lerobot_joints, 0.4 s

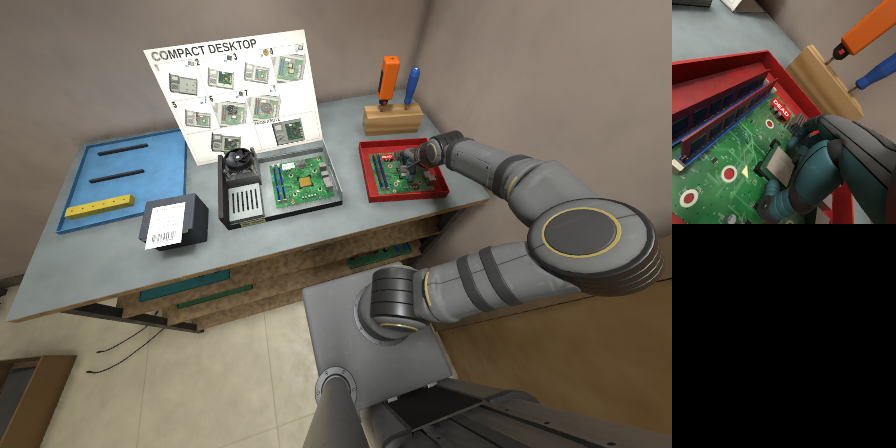R joints -65 -37 -90 123 -49 27 11, 419 -203 7, 0 0 -100, 99 -16 0, 28, tips 13 12 91, 13 67 91, 5 37 63. Torso joints 379. Base. Camera 3 140 535, 48 -14 -86, -28 -96 0
{"j1.pos": -65.0, "j2.pos": -36.6, "j3.pos": -90.4, "j4.pos": 123.3, "j5.pos": -49.0, "j6.pos": 27.1, "j7.pos": 11.0, "grip.pos": 35, "thumb_x.pos": 13.1, "thumb_y.pos": 11.5, "thumb_z.pos": 91.0, "index_x.pos": 13.4, "index_y.pos": 67.3, "index_z.pos": 91.4, "middle_x.pos": 4.9, "middle_y.pos": 36.7, "middle_z.pos": 62.6, "t1.pos": 379.2, "forward.pos": 0.0, "left.pos": 0.0, "turn_left.pos": 0.0}

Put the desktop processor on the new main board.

{"j1.pos": -65.2, "j2.pos": -36.5, "j3.pos": -91.0, "j4.pos": 123.6, "j5.pos": -49.3, "j6.pos": 26.4, "j7.pos": 11.2, "grip.pos": 35, "thumb_x.pos": 13.0, "thumb_y.pos": 11.5, "thumb_z.pos": 91.0, "index_x.pos": 13.4, "index_y.pos": 67.3, "index_z.pos": 91.4, "middle_x.pos": 4.9, "middle_y.pos": 36.7, "middle_z.pos": 62.9, "t1.pos": 379.2, "forward.pos": 0.0, "left.pos": 0.0, "turn_left.pos": 0.0}
